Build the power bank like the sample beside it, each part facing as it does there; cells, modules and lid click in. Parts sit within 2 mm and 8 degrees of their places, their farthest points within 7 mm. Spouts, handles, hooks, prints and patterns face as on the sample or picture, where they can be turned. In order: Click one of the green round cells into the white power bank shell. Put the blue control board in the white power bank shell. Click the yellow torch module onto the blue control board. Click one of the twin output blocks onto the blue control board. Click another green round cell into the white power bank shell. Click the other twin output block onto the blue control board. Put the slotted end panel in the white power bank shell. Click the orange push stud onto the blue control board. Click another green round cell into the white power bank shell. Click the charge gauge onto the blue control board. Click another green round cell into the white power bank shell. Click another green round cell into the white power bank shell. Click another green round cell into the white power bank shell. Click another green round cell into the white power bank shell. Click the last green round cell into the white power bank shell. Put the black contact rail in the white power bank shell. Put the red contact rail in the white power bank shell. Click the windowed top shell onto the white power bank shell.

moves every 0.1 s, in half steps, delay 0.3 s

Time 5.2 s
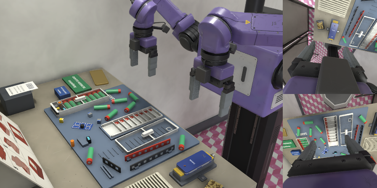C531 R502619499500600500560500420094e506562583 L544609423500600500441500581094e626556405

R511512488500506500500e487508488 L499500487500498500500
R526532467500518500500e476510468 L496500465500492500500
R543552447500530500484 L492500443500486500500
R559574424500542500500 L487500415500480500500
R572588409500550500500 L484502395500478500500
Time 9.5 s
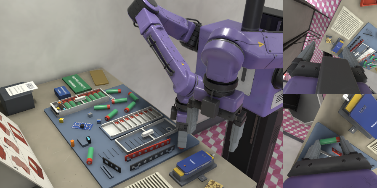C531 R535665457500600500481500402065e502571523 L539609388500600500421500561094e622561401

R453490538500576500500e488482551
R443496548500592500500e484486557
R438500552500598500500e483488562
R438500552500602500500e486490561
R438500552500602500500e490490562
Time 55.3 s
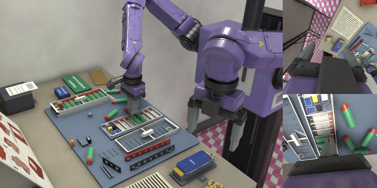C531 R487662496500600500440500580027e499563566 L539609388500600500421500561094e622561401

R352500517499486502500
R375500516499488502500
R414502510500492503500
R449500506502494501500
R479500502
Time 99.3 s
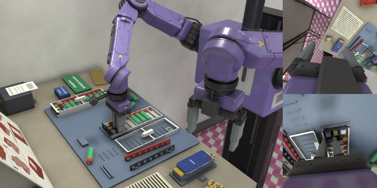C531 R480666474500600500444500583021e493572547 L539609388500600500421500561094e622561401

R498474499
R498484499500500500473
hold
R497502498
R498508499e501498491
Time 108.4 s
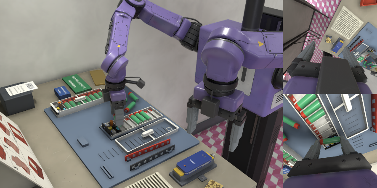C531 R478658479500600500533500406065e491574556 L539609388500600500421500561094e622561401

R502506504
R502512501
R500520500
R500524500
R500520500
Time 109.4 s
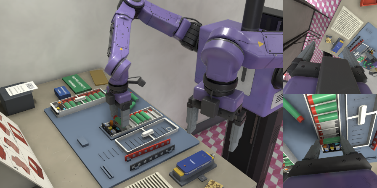C531 R480663482499600500556500417065e490576559 L539609388500600500421500561094e622561401

R503502500
R503506500
R503510500
R503514500
R502516501
R500516500
R500516500
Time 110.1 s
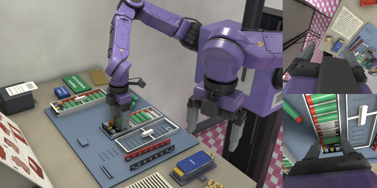C531 R480664482499600500556500417065e490576558 L539609388500600500421500561094e622561401

R500512500
R500508500
hold
hold
hold
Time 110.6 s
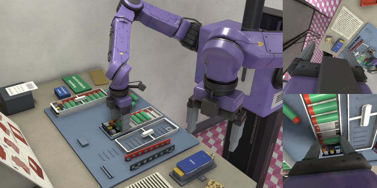C531 R480667481499600500556500417065e489577558 L539609388500600500421500561094e622561401

R500502500501500498510
R500498500501500498506
R500486500
R500474500
R499476502
R499486502499500502460
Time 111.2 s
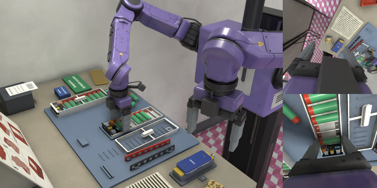C531 R480667481500600500556500417071e489577558 L539609388500600500421500561094e622561401

R499498502500500500460
R499502502500500500460
R500508500500500500469
R500514500
R500520500
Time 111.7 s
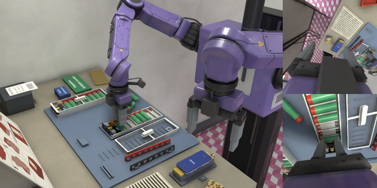C531 R480664482500600500556500417013e490576559 L539609388500600500421500561094e622561401

R500524500
R500526500
R500534500
R500536500
hold
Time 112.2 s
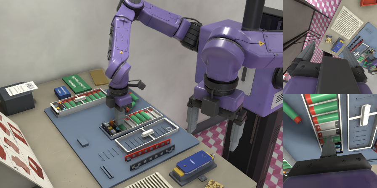C531 R480666482499600500556500417000e489577558 L539609388500600500421500561094e622561401

hold
hold
R500516500e501498496
R500498500
R500490500
R500486500
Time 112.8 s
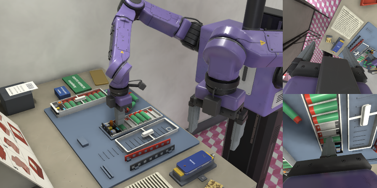C531 R480666482499600499556500417000e489577558 L540609388500600500421500561094e622561401

R504478508500508500500
R508476520500518500500
R510480544500540500500
R513490568500562500540
R519496590500584500540
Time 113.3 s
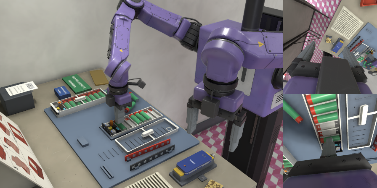C531 R480663482500600500555500416000e490576558 L539609388500600500421500561094e622561401

R523500602500596500540
R526500607500600500538
R526500605500598500500
R525500592501588498500
R521500574501572498500
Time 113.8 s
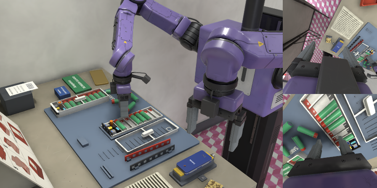C531 R484661500499600500501500400078e494575578 L539609388500600500421500561094e622561401

R514500549503548500500
R506502529503526500500
hold
R499504504
R499508502
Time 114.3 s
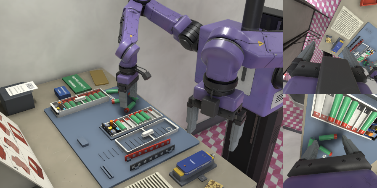C531 R488661514500600500455500411078e499581594 L539609388500600500421500561094e622561401

R500510500500500500500
R500510500
R500508500
hold
hold
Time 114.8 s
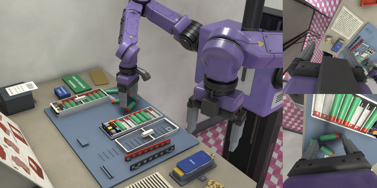C531 R488663515500600500454500411078e499582594 L539609388500600500421500561094e622561401

hold
R503504500
R503508500500502500500
R503516500
R501522498
R500520500
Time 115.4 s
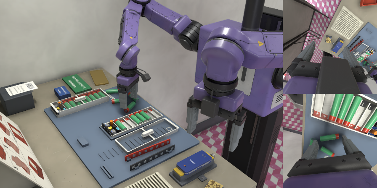C531 R488664515500600500454500411078e499582594 L539609388500600500421500561094e622561401

R500512500
hold
R500502500500500500460
R500500500500500500460
R500500500500500500460
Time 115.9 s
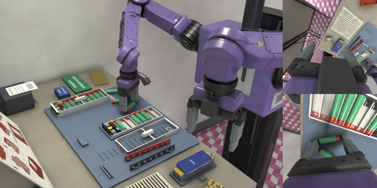C531 R488667515500600500453500412078e498583593 L539609388500600500421500561094e622561401

R500500500500500500490
R500500500500500500490
R500494500500500500490
R501488498500502500500
R504472498500510500500
R509460494500522500500
R517456490500546500500
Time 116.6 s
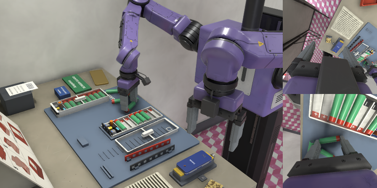C531 R488667515500600500453500412065e498583593 L539609388500600500421500561094e622561401

R526466484500570500500
R531480480500588500500
R535492478500598500500
R536496477500602500500
R536498477500604500500
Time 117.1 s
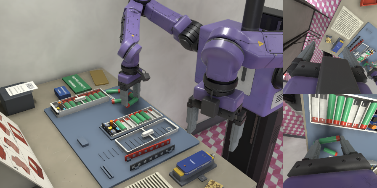C531 R491660513500600500431500428065e499581592 L539609388500600500421500561094e622561401

R536500477500606500500
R536500477500606500500
R536500477500606500500
R537500475499604502500
R537500475500604500500
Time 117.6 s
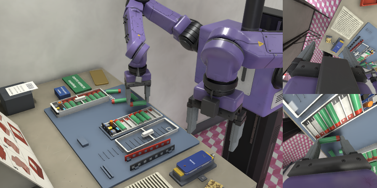C531 R498659508500600501400500493065e496579587 L539609388500600500421500561094e622561401

R536500477500602500500
R531500480498592499500
R526500484498576499500
R518500488500552500500
R511498495500530500500
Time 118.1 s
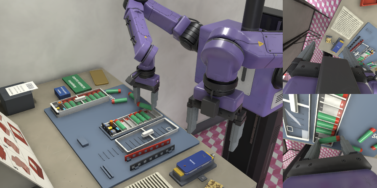C531 R506659503500600501421500562065e494577581 L539609388500600500421500561094e622561401

R504500498
R501502498
R500506500
R500510500
R500510500
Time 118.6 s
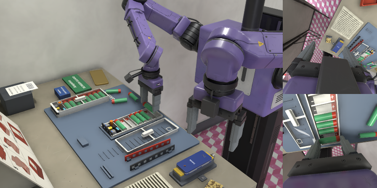C531 R509659501500600500443500582065e494577579 L539609388500600500421500561094e622561401

R500508500
hold
hold
hold
R503504500
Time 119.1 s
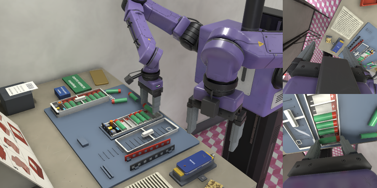C531 R509661501500600500444500583065e493577579 L539609388500600500421500561094e622561401

R504506498
R504512498
R501514498
R500516500
R500518500
R500518500
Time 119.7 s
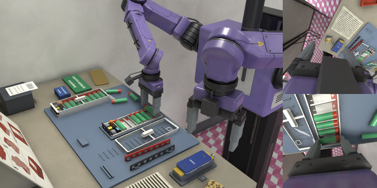C531 R509662501500600500443500582065e493578578 L539609388500600500421500561094e622561401

R500518500
R500516500
R500512500
R500508500
hold
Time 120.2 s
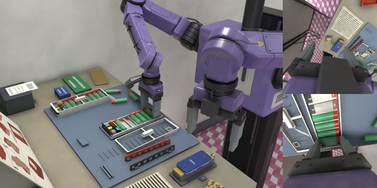C531 R509666501500600500443500582065e492578577 L539609388500600500421500561094e622561401

hold
hold
R500502500500500500510
R500498500500500500506
R500486500
R500474500
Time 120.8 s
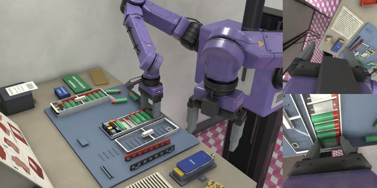C531 R509667501500600500444500583065e492579576 L539609388500600500421500561094e622561401

R498476499
R494486498500500500460
R494498498500500500460
R494504498500500500460
R498510499
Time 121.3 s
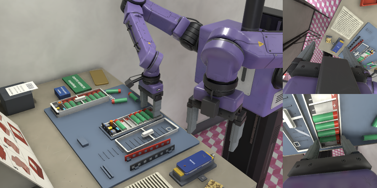C531 R509664501500600500444500583071e492578577 L539609388500600500421500561094e622561401

R500514500
R500518500
R500520500
R500520500
R500526500
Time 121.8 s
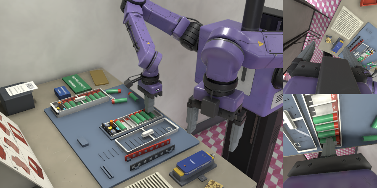C531 R508665501500600500444500583000e492578576 L539609388500600500421500561094e622561401

hold
hold
hold
R500510500
R500496500
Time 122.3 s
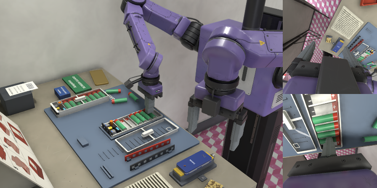C531 R508666501499600500444500583000e492578576 L540609388500600500421500561094e622561401

R500490500
R500484500
R502474501
R502468501
R500470500
R500478500
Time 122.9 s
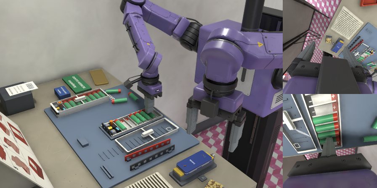C531 R508665500500600500443500583000e492578577 L539609388500600500421500561094e622561401

R500488500
hold
hold
hold
B499500500
